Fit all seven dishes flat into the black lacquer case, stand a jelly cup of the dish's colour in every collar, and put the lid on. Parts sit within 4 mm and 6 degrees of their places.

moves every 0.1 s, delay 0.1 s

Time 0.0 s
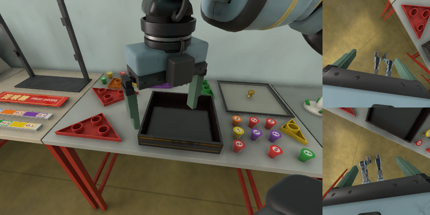C539 R503547308500600501589499546110e577509322 L405541292499600500589501546110e383505221 E472539

hold
B503500496
B509499487
B518497474
B528496461
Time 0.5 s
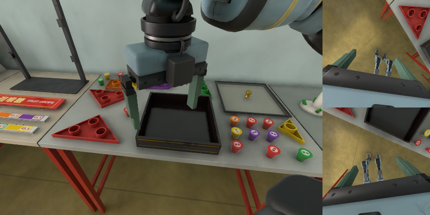C538 R503546308500600501589499546110e577509323 L405541292499600500589500546110e383505222 E472539

B537494449
B543493439
B548492432
B551491428
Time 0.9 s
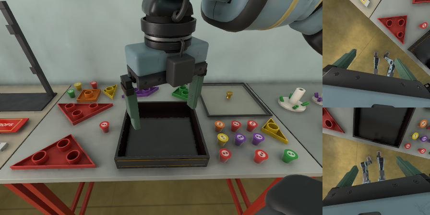C538 R503547308500600501589499546110e577509322 L405541292499600500589501546110e383505221 E472539

B553490425
B553490424
B551490426
B548491432
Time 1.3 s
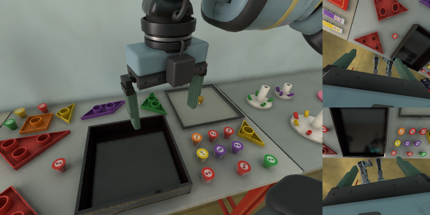C539 R503547308500600501589499546110e577509322 L405542292500600500589501546110e384505221 E472539

B543492439
B537494447
B529496458
B520497470
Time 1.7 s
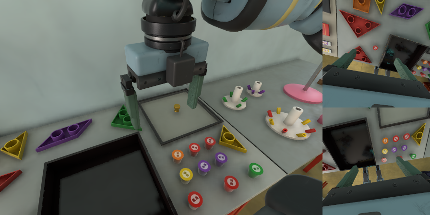C539 R503547308500600500589500546110e577509321 L405542292499600499589501546110e384505220 E472539

B511498484
hold
hold
hold
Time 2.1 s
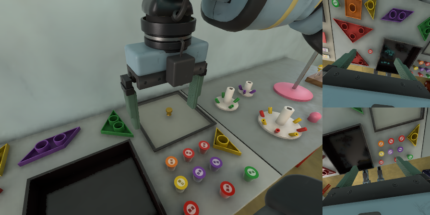C539 R503547308500600501589500546110e577509322 L405541292499600500589501546110e383505221 E472539

hold
hold
hold
hold
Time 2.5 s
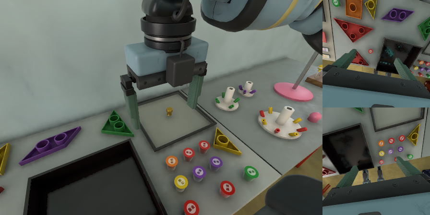C539 R503547308500600501589499546110e577509322 L405541292499600500589501546110e383505221 E472539

E501501
E516509
E544525
E575543
E593553
E591552
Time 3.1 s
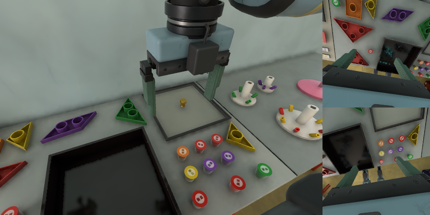C545 R518545307500600501596499527110e593507306 L419539311499600500596501528110e383503245 E483545

E568539
hold
hold
hold
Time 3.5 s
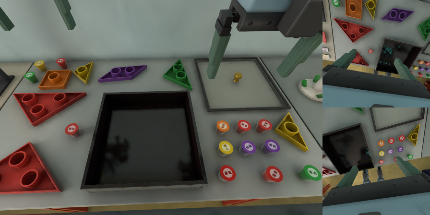C554 R538542302501600500600499500110e610505280 L444537332499600500600501500110e391501279 E500555

hold
hold
hold
R501500500 L499501499500499500500
R508502501500502500500 L496506495500495500500
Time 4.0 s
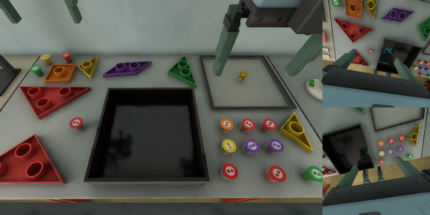C555 R539542301501600500600499499110e610505279 L445537333499600500600501499110e392501281 E500555

R517505502500505500460 L491513490500489500460
R531510503500508500460 L484524481500480500460
R543513504500511500460 L479532474500473500460
R550515504500513500468e533517473 L476537470500469500463
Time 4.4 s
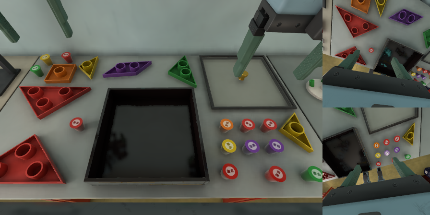C555 R551546303500600500599500487077e620510273 L438547325499600500596501527078e382505275 E500555

R551516505500513499500e532517470 L475538469499468500500e467524476
R551517505500513499500e529519470 L475538469499467500500e469526475
R550518505500513500500e526520471 L475538470500468500500e471530473
R548518505500512500500 L475539470500468500500e473533472
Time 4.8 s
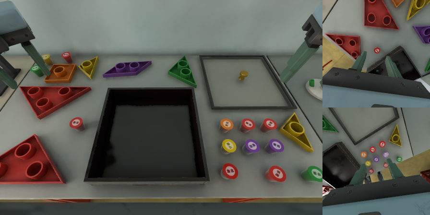C555 R573553305500600500595500468060e633518259 L427563312499600500573500568055e368516264 E500555

R543517504500511499500 L475539470500468500500e476531469
R532514503500508499500 L475539471500468500500e479524465
R520512502500505499500 L476539471499468500500
R509509501 L477538472499470500500
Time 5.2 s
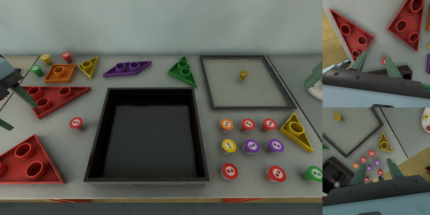C555 R587560306501600500590500457060e638524251 L417580299500600500533500594055e359528249 E500555

R503507501 L478537474500473500500
R500504500500500500500 L484529481500480500500
R499503500 L490520487500487500500
L495513494500493500500
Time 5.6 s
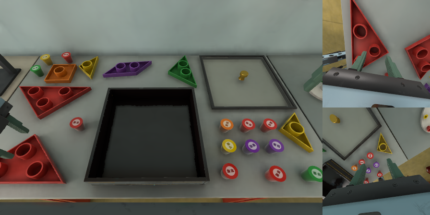C555 R588562306501600500590499456060e639525251 L410593291500600500503500600055e355536237 E500555

L498509498
L500505501
hold
L500501500
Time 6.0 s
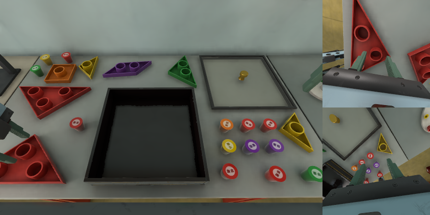C555 R588562306501600500590499456060e639525251 L409596290500600500501500600055e354537237 E500555

hold
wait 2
L501501500
L502502499501500500500
L501506499
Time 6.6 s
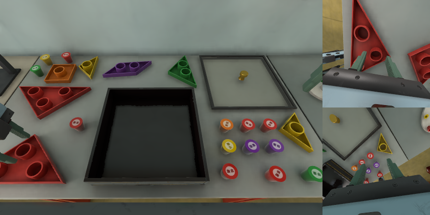C555 R588562306501600500590499456060e639525251 L409596290500600500501500600055e354537236 E500555

L500508500
L500508500
L500506500500501500479
hold
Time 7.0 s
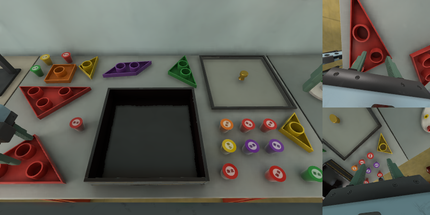C555 R588562306501600500590499456060e639525251 L410599290500600501501499600055e354537236 E500555

L500501500500500500500
L500500500
L500499500500500500490
L504493501500502500490
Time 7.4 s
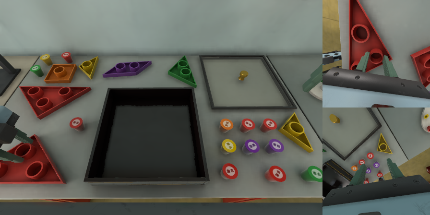C555 R588562306501600500590499456060e639525251 L410600290500600501501499600039e354537236 E500555

L510486502500507500490
L525479505500516500500
R501500500 L539476508499524500500e512478541
R501500500 L547478510499529501500
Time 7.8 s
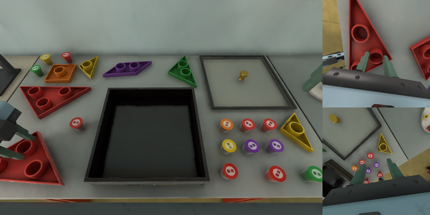C555 R588562306501600500590499456060e639525251 L417593291500600501518499598039e357532247 E500555

L549482510500532500500
L551485510500533499500
L551486511500533500500e534479550
L552488511500533500500e539481548
